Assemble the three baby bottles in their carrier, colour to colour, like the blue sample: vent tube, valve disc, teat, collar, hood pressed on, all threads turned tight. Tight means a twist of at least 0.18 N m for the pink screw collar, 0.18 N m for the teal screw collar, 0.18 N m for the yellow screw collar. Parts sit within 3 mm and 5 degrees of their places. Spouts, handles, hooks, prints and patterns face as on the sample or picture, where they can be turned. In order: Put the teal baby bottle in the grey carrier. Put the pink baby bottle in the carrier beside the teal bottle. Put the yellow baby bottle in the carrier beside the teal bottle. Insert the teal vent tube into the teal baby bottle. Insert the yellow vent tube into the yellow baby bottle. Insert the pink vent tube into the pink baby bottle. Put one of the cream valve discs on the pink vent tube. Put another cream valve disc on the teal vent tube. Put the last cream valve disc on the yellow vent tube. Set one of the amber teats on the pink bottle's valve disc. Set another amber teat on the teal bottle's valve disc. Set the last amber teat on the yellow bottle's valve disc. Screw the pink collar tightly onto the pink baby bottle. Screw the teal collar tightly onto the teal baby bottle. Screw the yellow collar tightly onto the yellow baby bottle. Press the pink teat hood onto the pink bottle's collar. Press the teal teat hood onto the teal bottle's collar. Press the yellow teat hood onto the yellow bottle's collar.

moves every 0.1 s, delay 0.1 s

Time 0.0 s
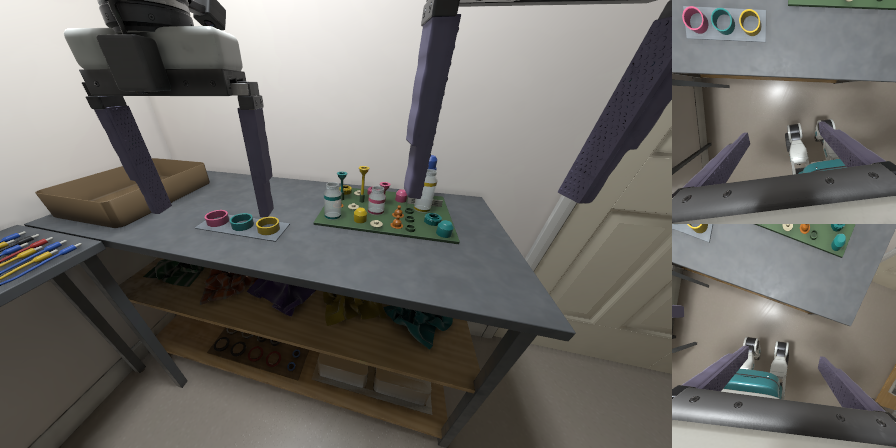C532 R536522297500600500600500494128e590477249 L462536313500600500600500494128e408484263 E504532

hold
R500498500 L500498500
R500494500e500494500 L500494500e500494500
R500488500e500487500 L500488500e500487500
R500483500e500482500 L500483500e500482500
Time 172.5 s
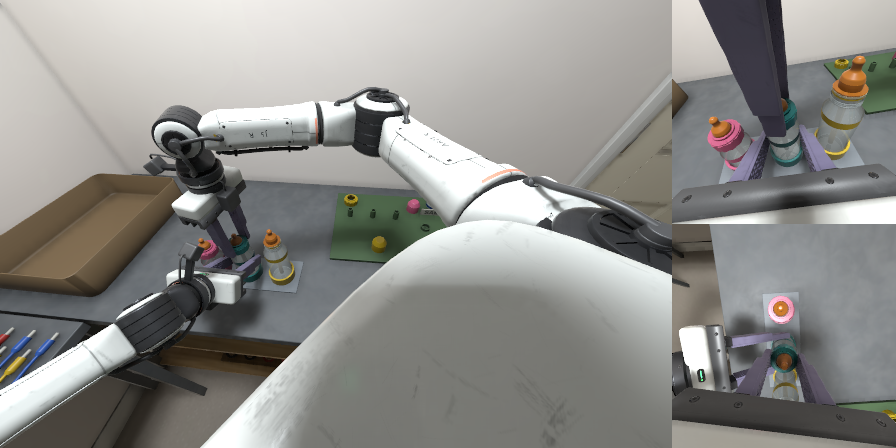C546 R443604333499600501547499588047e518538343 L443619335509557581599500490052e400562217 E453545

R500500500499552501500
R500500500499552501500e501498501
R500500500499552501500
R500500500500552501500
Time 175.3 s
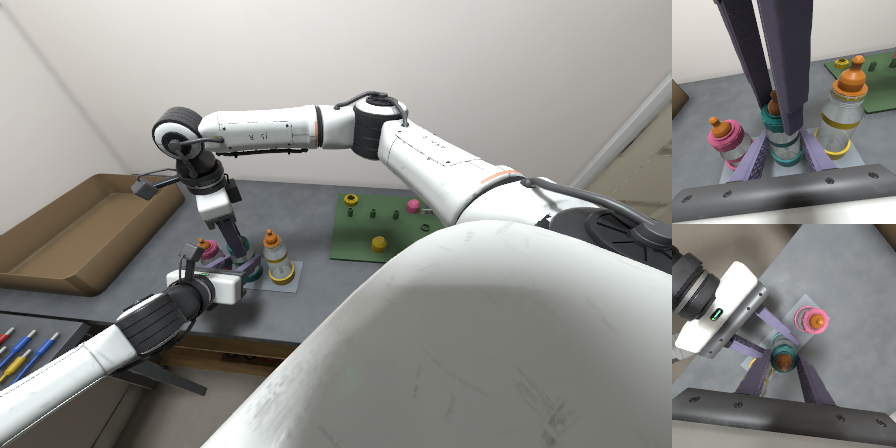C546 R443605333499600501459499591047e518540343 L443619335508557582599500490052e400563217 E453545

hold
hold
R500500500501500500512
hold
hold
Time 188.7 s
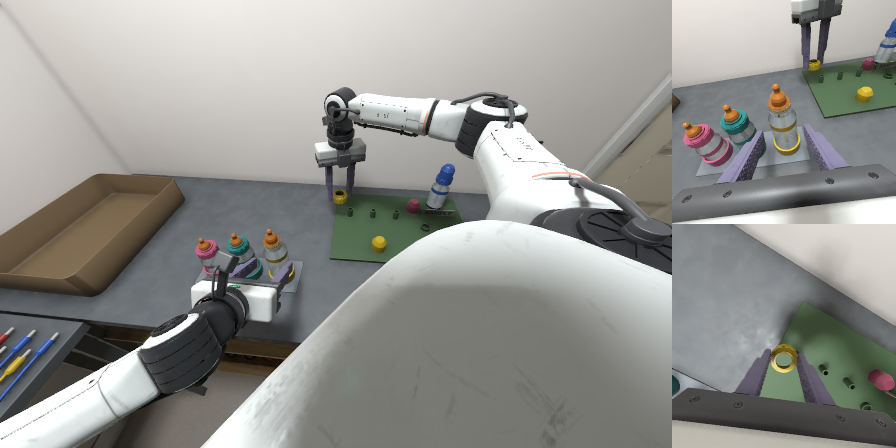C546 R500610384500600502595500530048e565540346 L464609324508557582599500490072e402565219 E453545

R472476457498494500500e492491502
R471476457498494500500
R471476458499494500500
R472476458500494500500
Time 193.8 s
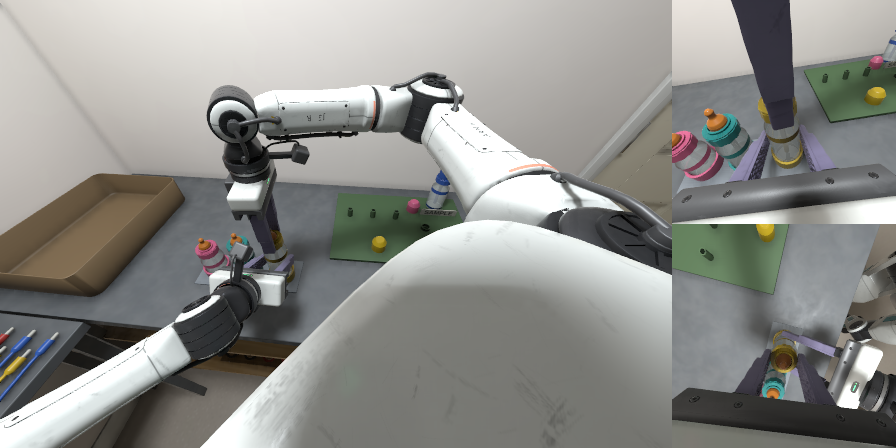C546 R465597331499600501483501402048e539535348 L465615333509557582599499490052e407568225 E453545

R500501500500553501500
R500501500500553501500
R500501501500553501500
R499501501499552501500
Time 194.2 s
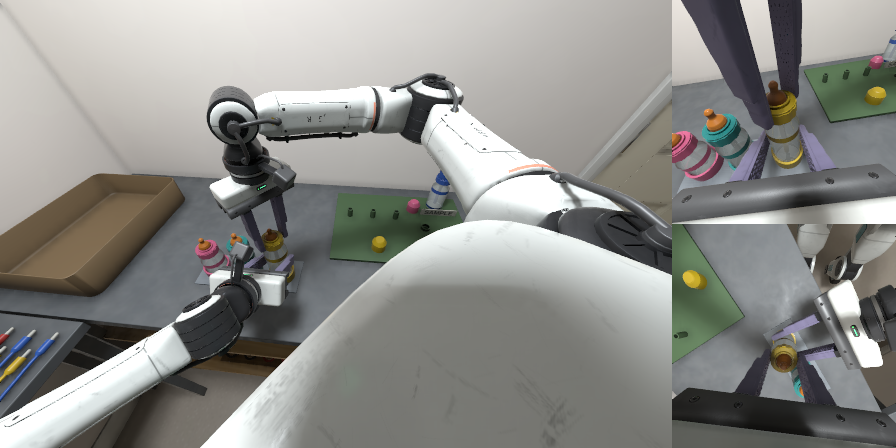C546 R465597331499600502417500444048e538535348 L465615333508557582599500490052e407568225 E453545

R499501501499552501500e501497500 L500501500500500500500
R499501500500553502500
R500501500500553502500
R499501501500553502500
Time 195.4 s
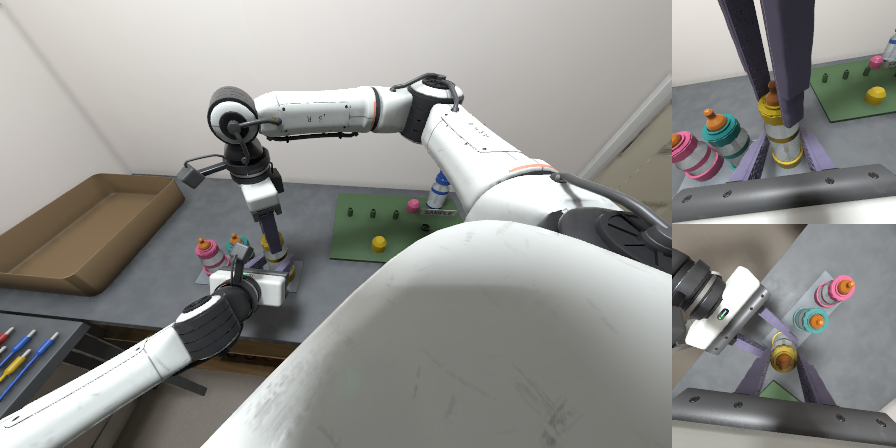C546 R465597331499600501452499588048e539535348 L465615333509557582599500490052e407568225 E453545

hold
hold
R500500501501500500511
hold
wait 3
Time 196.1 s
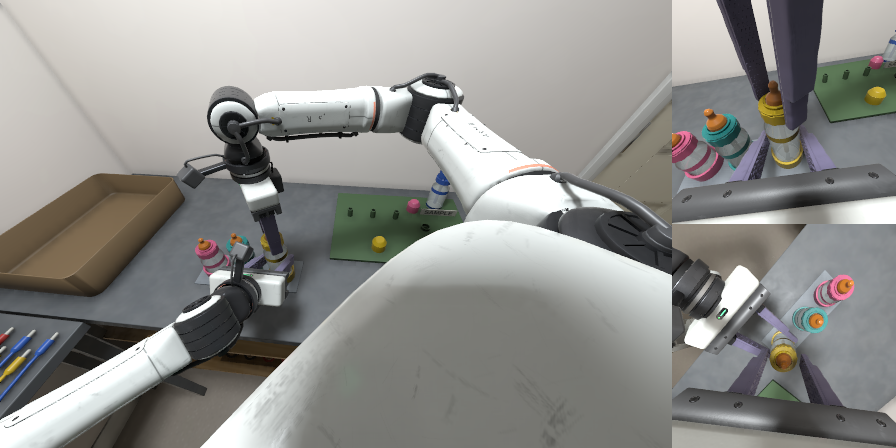C546 R465597331499600502452498588059e539535348 L465615333509557582599500490052e407568225 E453545

hold
hold
hold
R500500500500478500500e501498500
R500500500500456499500
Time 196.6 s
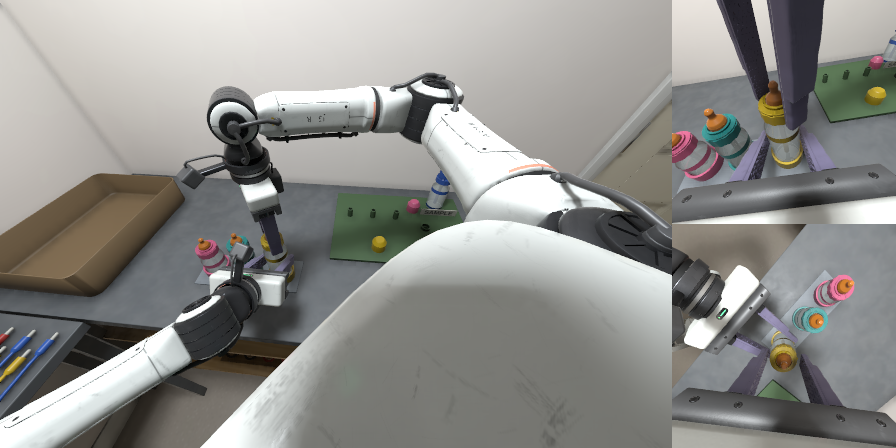C546 R465597331499600502448498586059e539535348 L465615333509557582599500490052e407568225 E453545

R500501500500448499500
R500501500501448499500
R500500500501448500500
R500500499500448499500e501497500
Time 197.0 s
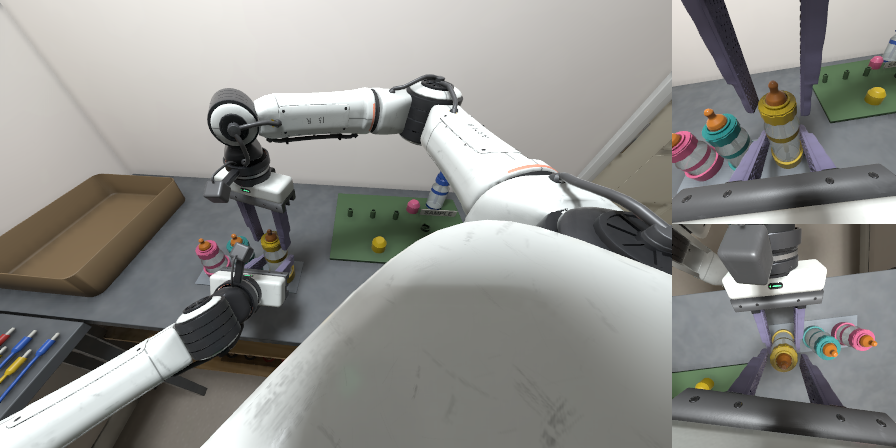C546 R465598331499600502403498525059e539535348 L465616333509557582599500490052e407568224 E453545

R500500500500448499500
R499500500501448499500
R500500501501448500500
R500500500500448499500
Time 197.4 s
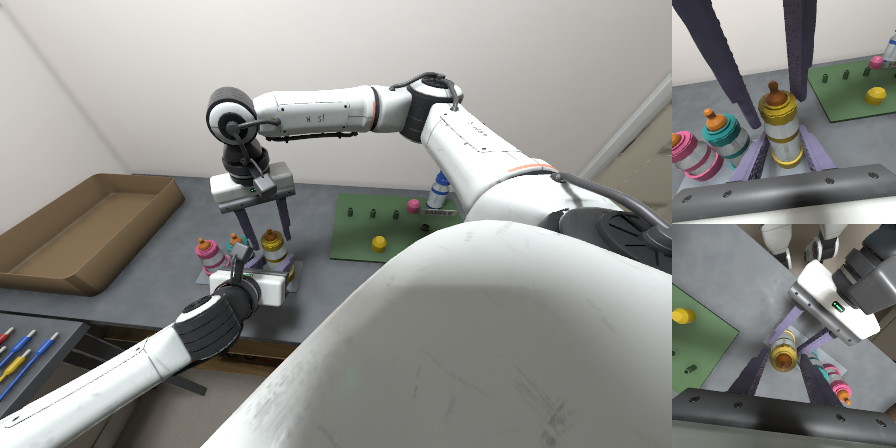C546 R465598331499600502419500441059e539535348 L465615333509557582599500490052e407568225 E453545

R500500500500448499500
R500500500500448499500
R500500500501448500500e501499500
R500500500501448500500
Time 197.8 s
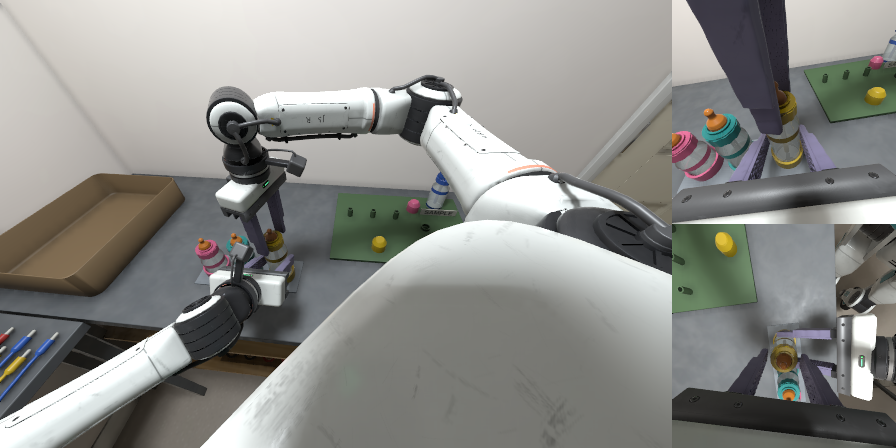C546 R465598331499600502484501401059e539535348 L465616333509557582599500490052e407568224 E453545

R500500500500448499500
R500500500500448499500
R500500500501448499500
R501500501501448499500e501498500
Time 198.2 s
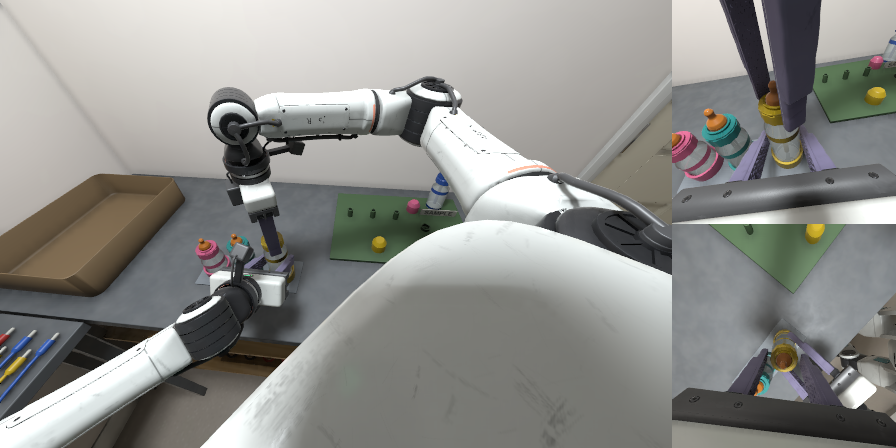C546 R465598331499600502559502419059e539536348 L465616333509557582599500490052e407568224 E453545

R500500500500447499500
R500500500500448499500
R500501500501448499500
R500501500501448499500
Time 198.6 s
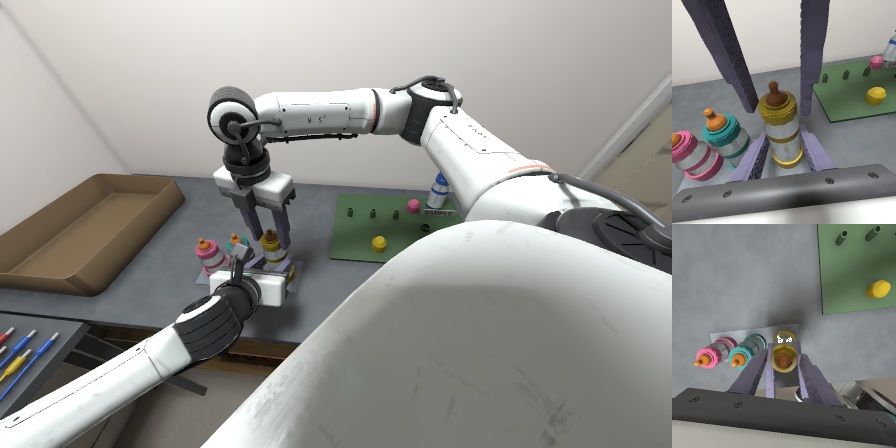C546 R465598331499600502599502485059e539536348 L465616333509557582599500490052e407568225 E453545

R500500500500448499500
R499499501500448499500e500498500
R500500501501448499500
R500500500501448499500
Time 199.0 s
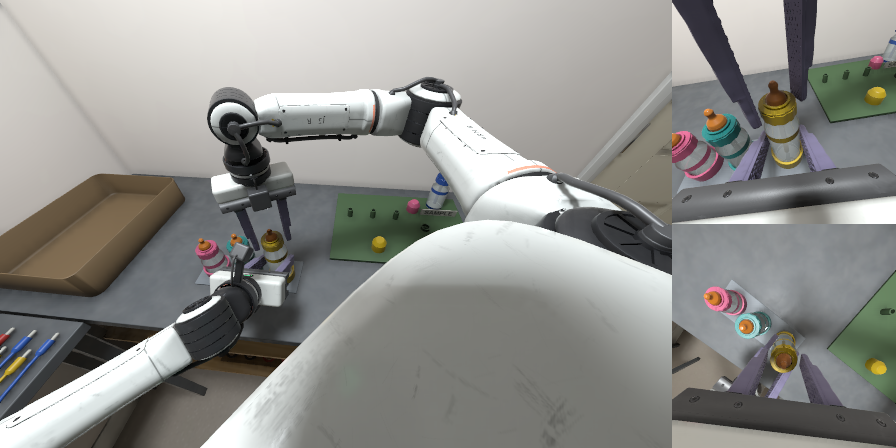C546 R465598331499600501586500551059e538536348 L465616333509557582599500490052e407568224 E453545

R500500500500448499500
R499500500500448499500
R500500500501448500500
R500500500501451500500e502498500
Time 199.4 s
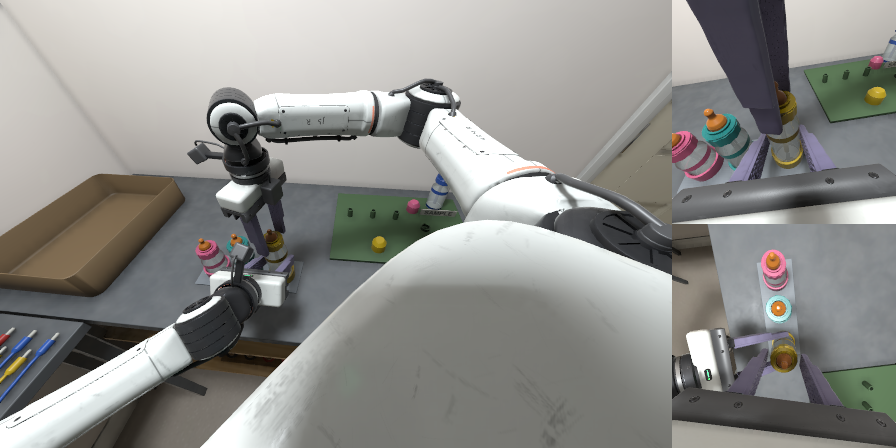C546 R465598331499600502515499599059e539537348 L465616333509557582599500490052e407568224 E453545

R500500500500469499500
hold
R500500500500499500500
hold
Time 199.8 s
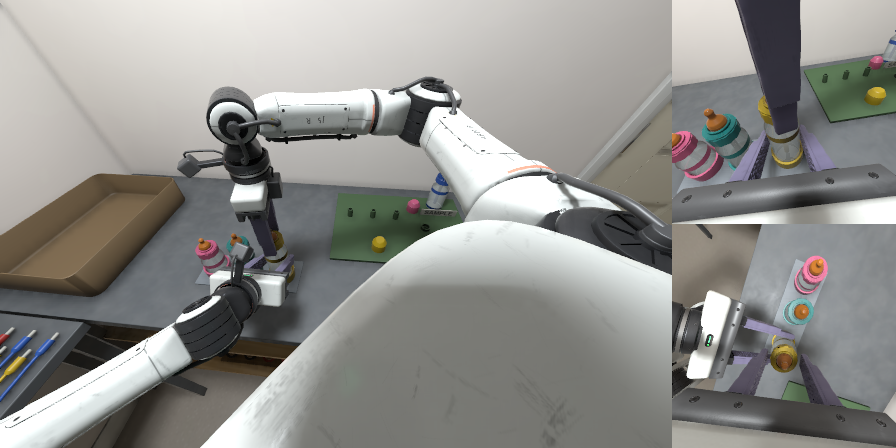C546 R465598331499600501488499599059e538536348 L465616333509557582599500490052e407568225 E453545

R500500501500500500485
hold
hold
hold
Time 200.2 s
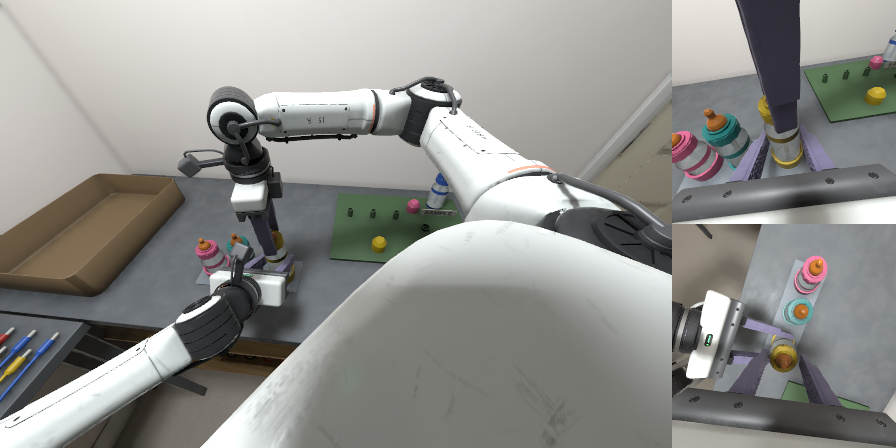C546 R465597331499600501487499599048e538536348 L465616333509557582599500490052e407568225 E453545

R500501500500504500500
R500501500500522501500
R500501500500541501496
R500501500500550501500
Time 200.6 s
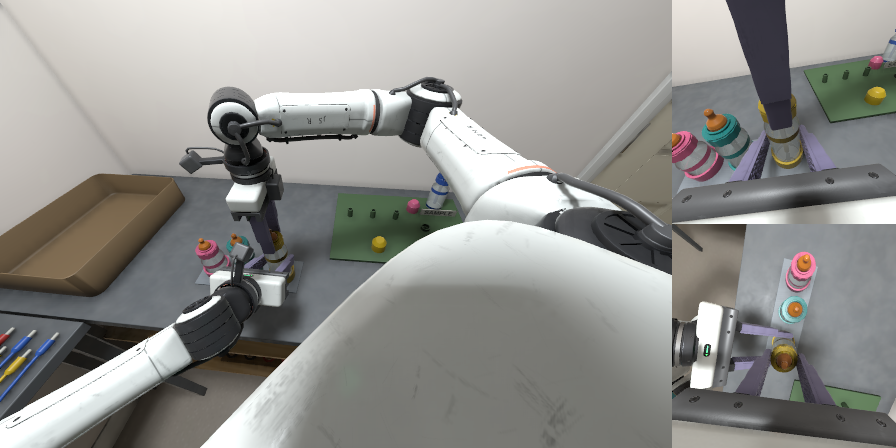C546 R465598331499600502519499598047e538536348 L465616333509557582599500490052e407568225 E453545

R500501500499552501500
R500501500499553501500e501498500
R500501500499552501500
R499501500499552501500
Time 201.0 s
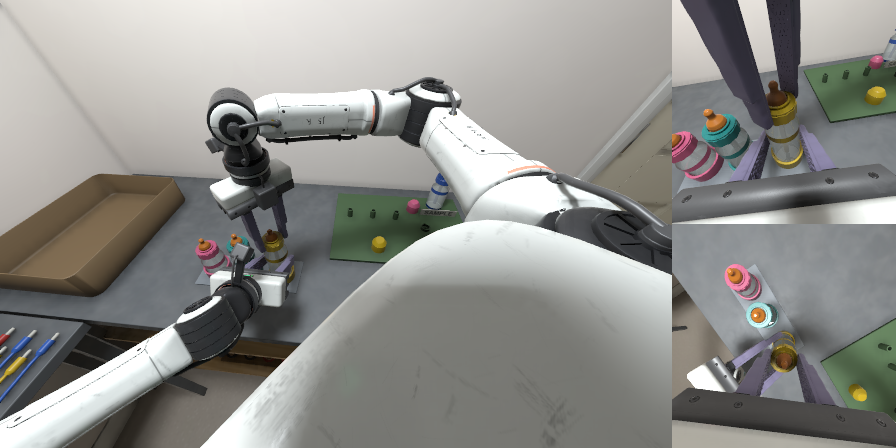C546 R465598331499600502583500556047e538536348 L465616333508557582599500490052e407568225 E453545

R499501500499552502500
R499501500500552502500
R499501500500552502500e502497500
R499501500499553502500
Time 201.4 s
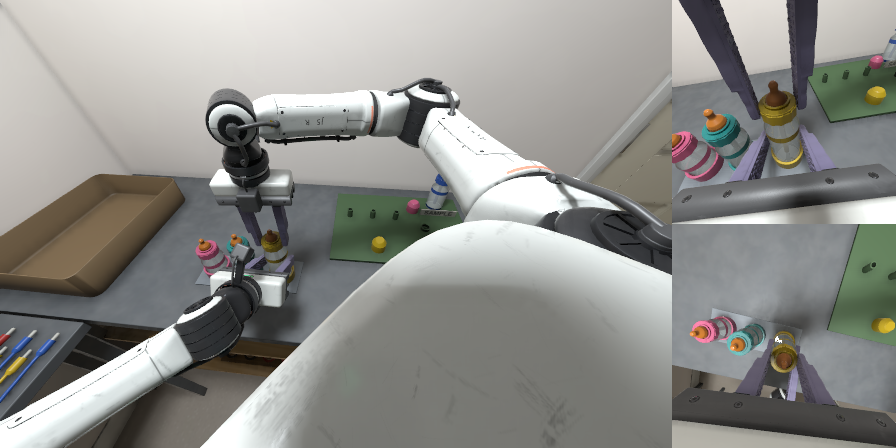C546 R465598331500600502600500490047e538536348 L465616333508557582599500490052e407568225 E453545

R499501500500553503500
R499501500500552503500
R499501501500552502500
R499500501500552502500
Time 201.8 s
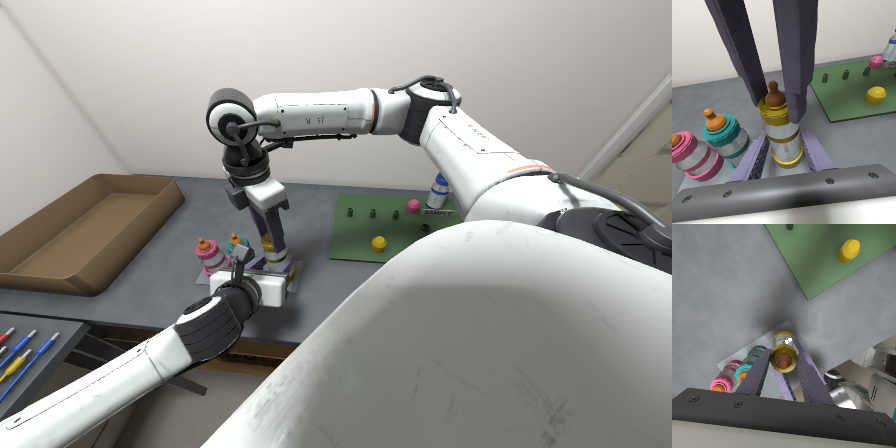C546 R465598331500600501563501423047e538536348 L465616333508556582599500490052e407568224 E453545

R499500501500552502500
R499500501501552502500e502496500
R499500501501552501500
R500500501501552501500
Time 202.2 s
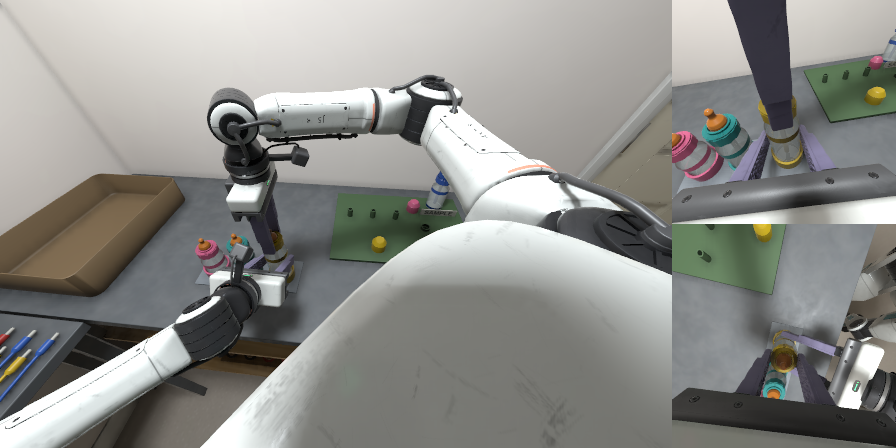C546 R465598331499600501490501400047e538535348 L465616333509557582599500490052e407568224 E453545

R500500501500553501500
R500500501500553501500
R500500500500552501500
R499500500500552501500
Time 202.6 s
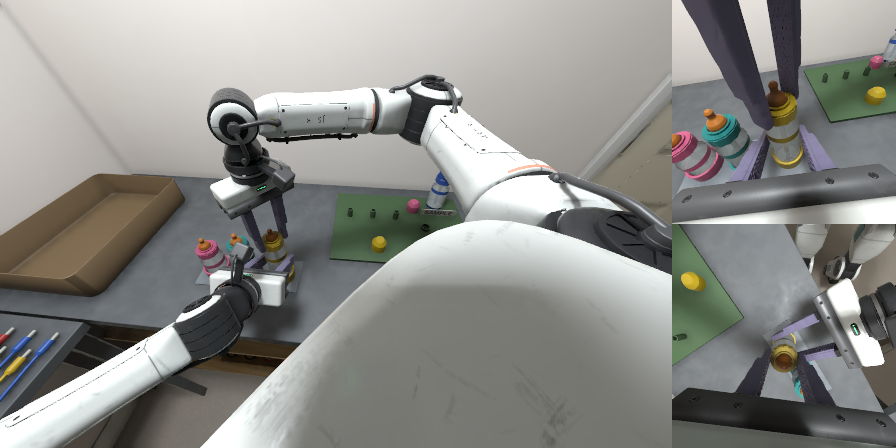C546 R465598331499600501417500445047e538535348 L465616333509557582599500490052e407568225 E453545

R499500500500552501500e501496500
R499500501500552502500
R499500500500552502500
R499500501500553502500
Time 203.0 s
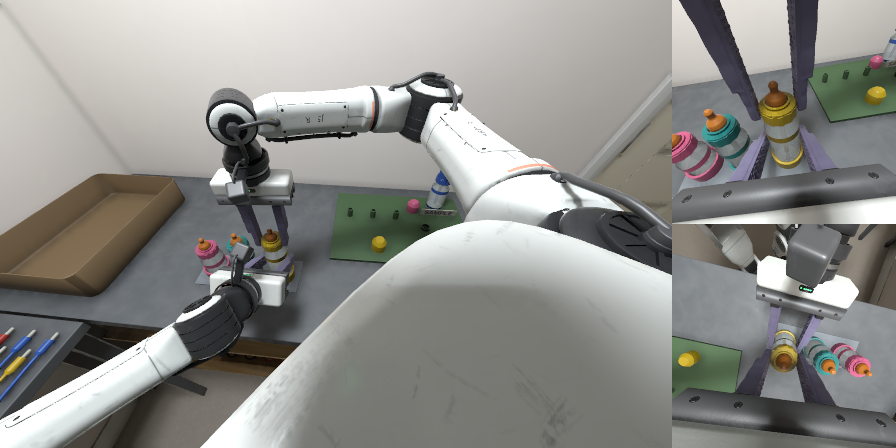C546 R465598331500600501402499520047e538534348 L465615333508557582599500490052e407568225 E453545

R499501500500553502500
R499501501500552502500
R499500501500548502500
R500500501501530502500
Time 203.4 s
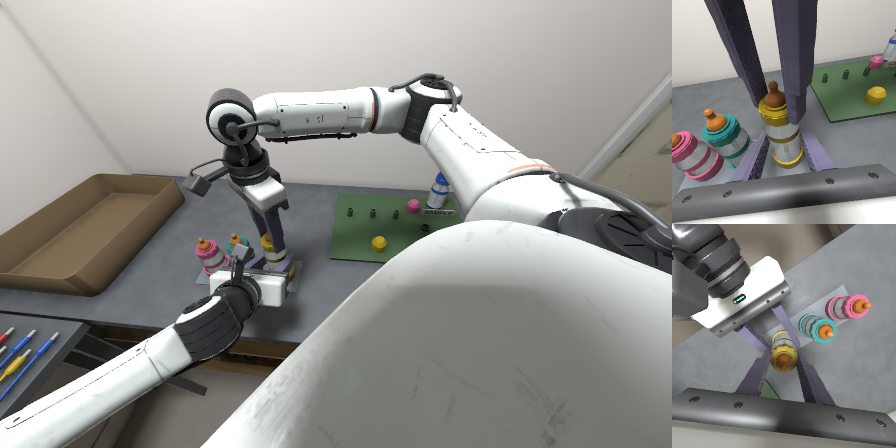C546 R465598331500600501443499582047e538535348 L465615333508557582599500490052e407568225 E453545

R500500501501511501500
hold
hold
R500500501501500501512
hold
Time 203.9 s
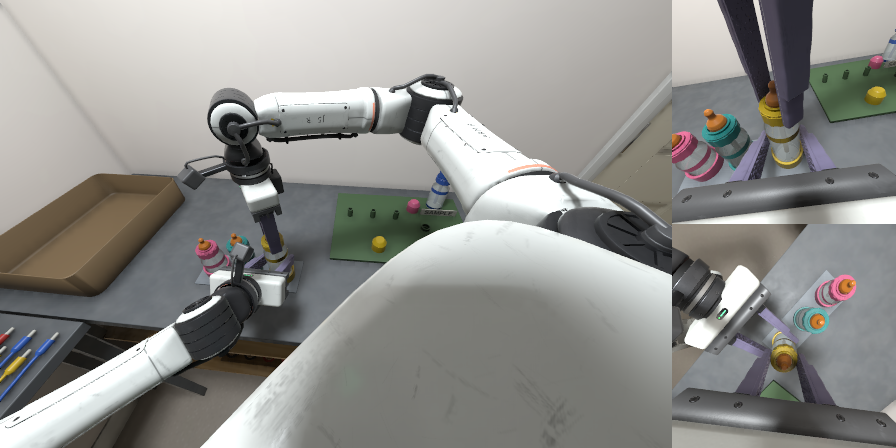C546 R465598331499600501452499587047e538535348 L465615333508557582599500490052e407568225 E453545

hold
hold
hold
hold
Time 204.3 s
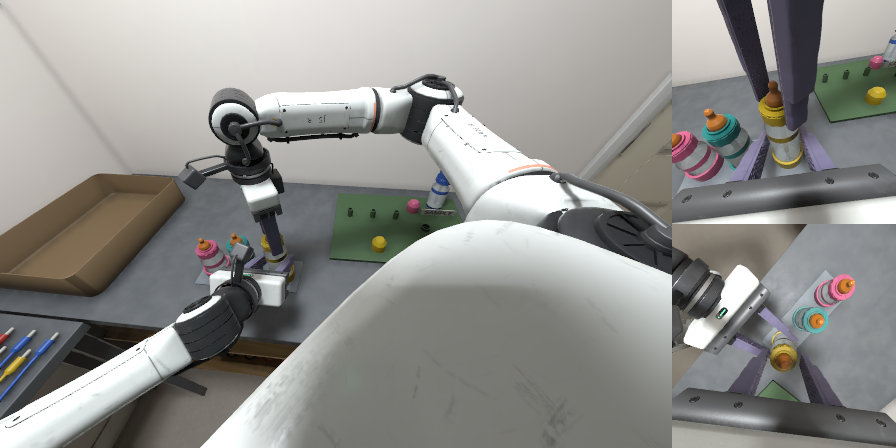C546 R465598331499600501452498588059e539535348 L465615333509557582599500490052e407568224 E453545

hold
hold
R500500500500478499500
R500500500501456499500e500498500
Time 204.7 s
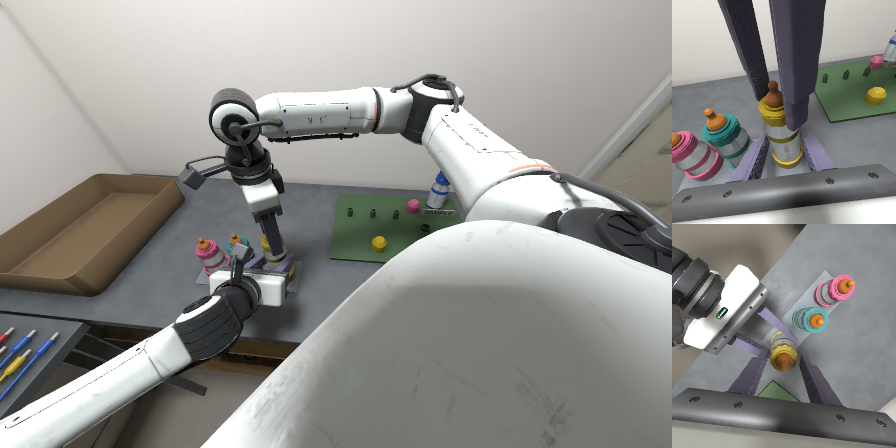C546 R465598331498600502448498586059e539535348 L465615333508557582599500490052e407568224 E453545

R499501499501448499500
R500500500500448499500
R500500500500448499500
R500500500501448499500
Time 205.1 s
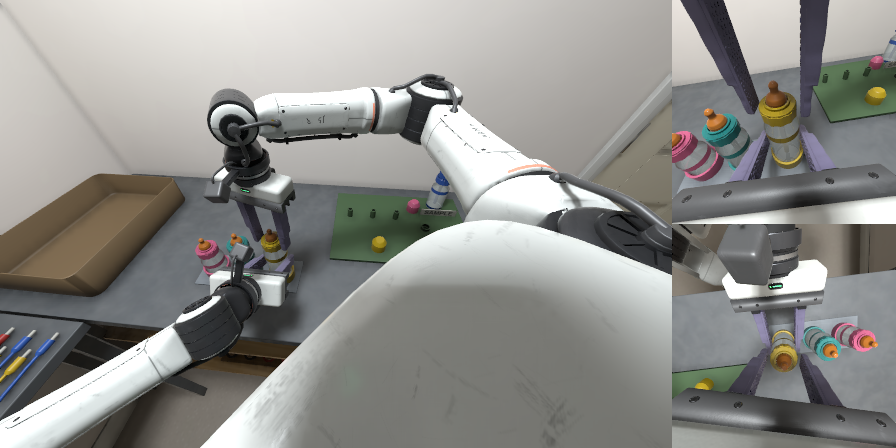C546 R465598331499600501401499515059e539535348 L465616333509557582599500490052e407568224 E453545

R500501500501448500500e502497500
R500501500500448499500
R500500500500448499500
R500500500500448499500
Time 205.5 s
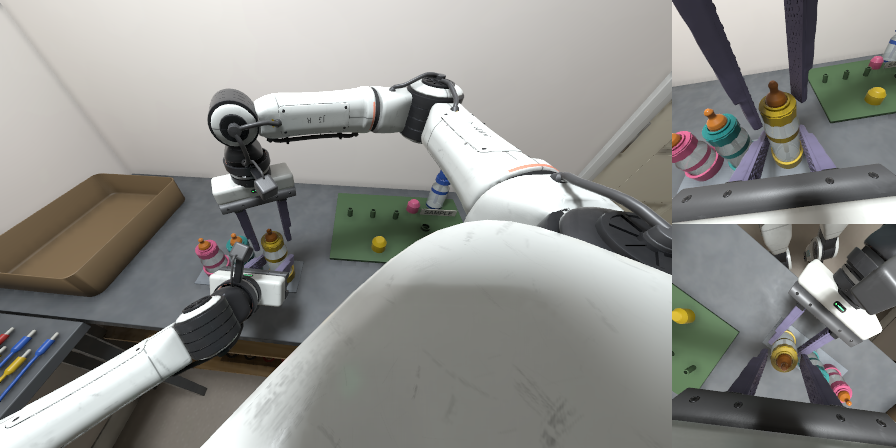C546 R465598331499600502414500449059e539534348 L465615333508557582599500490052e407568225 E453545

R500500501501448500500
R500500501501448500500
R500500500500448499500
R500500500500448499500
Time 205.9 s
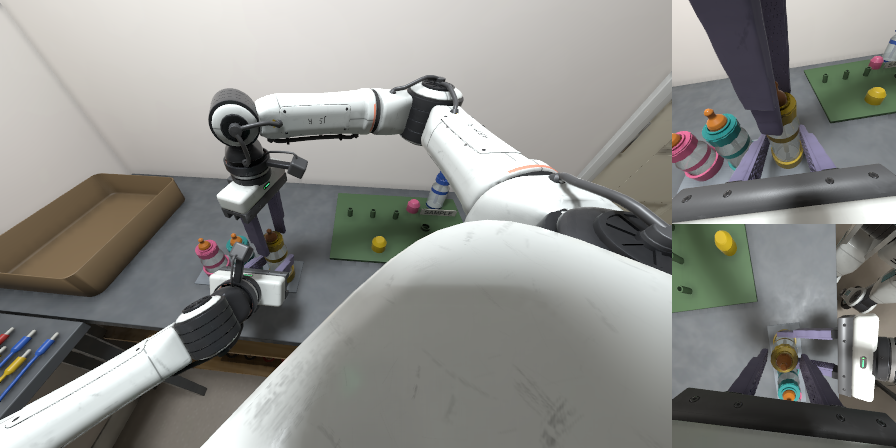C546 R465598331498600502475501403059e539535348 L465615333508557582599500490052e407568224 E453545

R500500500501448499500e500498500
R500500500501448499500
R500500500500448499500
R500501500500448499500
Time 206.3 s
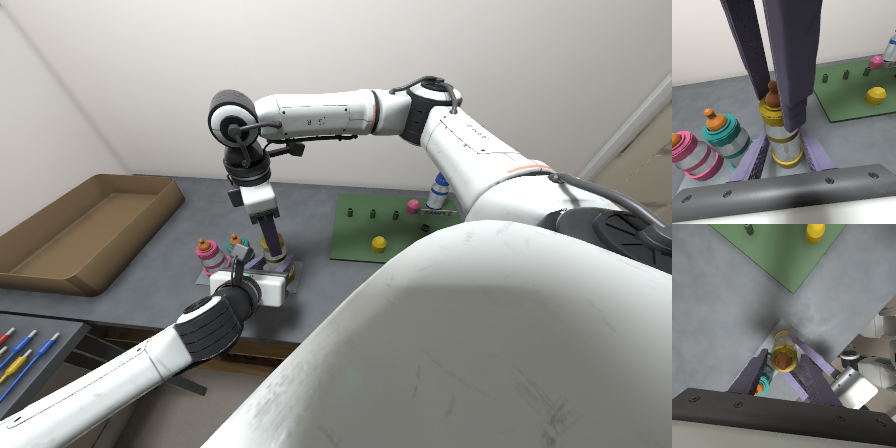C546 R465598331499600501559502419059e538536348 L465616333509557582599500490052e407568224 E453545

R500500500501448499500
R500500500501448499500
R500500500500448499500e501498500
R500500501500448499500
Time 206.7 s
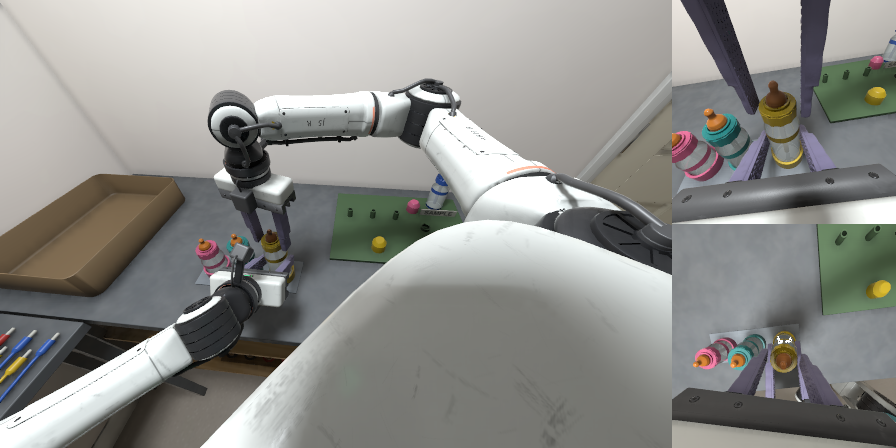C546 R465598331499600502597501475059e538536348 L465616333509557582599500490052e407568224 E453545

R500500501501448499500
R500500500500448499500
R500500500500448499500
R500500500501448500500
